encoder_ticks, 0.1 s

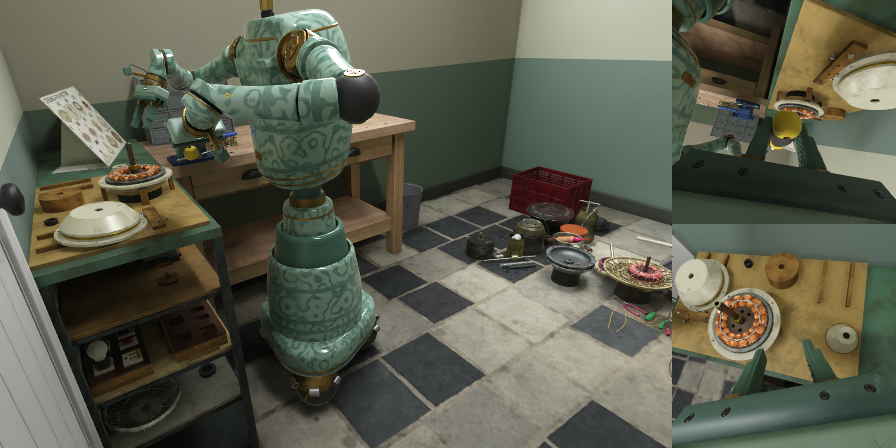R joints 56 60 -44 138 90 -99 -111, 449 -208 1010, 51 26 -82, 45 -89 0, 51. L joints 35 78 -34 127 135 -60 -37, 386 205 1007, 12 -80 -58, 99 15 0, 32. Torso joints 311. Base. Camera 537 1214 1237, -42 -80 -42, -87 49 -5
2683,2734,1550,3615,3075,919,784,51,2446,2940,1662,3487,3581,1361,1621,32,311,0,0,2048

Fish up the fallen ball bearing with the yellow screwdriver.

2683,2735,1550,3617,3075,919,786,51,2443,2943,1664,3488,3585,1365,1615,23,311,23,-4,2048
